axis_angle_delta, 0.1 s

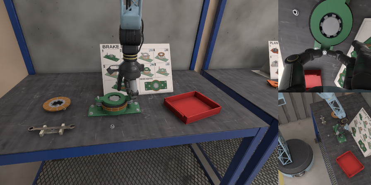R 618 -410 78, 0 0 -100, 99 11 0, 10, tips 0 -18 158, 30 94 176, 0 16 160, -30 104 173. Base. Camera -1 -283 447, 84 -24 -49, -25 -97 4

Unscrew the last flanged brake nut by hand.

position: -0.1 0.0 0.0; rotation: -0.02 0.02 -1.00 2.5; gripper: 0.0; thumb: 0.0 0.3 -0.2; index: 0.0 0.0 0.0; middle: 0.0 -0.7 -0.3; ring: 0.0 0.4 -0.2
